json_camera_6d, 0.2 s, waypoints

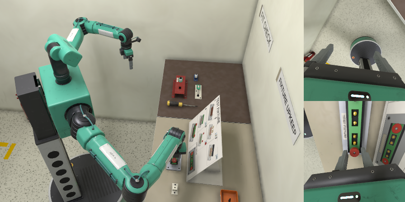R 123 319 1612, 1 71 71, 100 -6 5, 35. L -158 -257 1953, 1 70 71, 39 65 -65, 110. Base. Camera 1437, -2 -70 -71
{"right": {"position": [0.123, 0.319, 1.612], "rotation": [-0.071, -0.707, 0.704, 0.997, -0.055, 0.045], "gripper": 0.035}, "left": {"position": [-0.158, -0.257, 1.953], "rotation": [0.920, -0.287, 0.266, 0.391, 0.652, -0.650], "gripper": 0.110}, "base": [0.000, 0.000, 0.000]}

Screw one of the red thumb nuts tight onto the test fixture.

{"right": {"position": [0.123, 0.319, 1.612], "rotation": [-0.338, -0.669, 0.663, 0.941, -0.247, 0.230], "gripper": 0.035}, "left": {"position": [-0.158, -0.257, 1.953], "rotation": [0.920, -0.288, 0.265, 0.391, 0.651, -0.650], "gripper": 0.110}, "base": [0.000, 0.000, 0.000]}
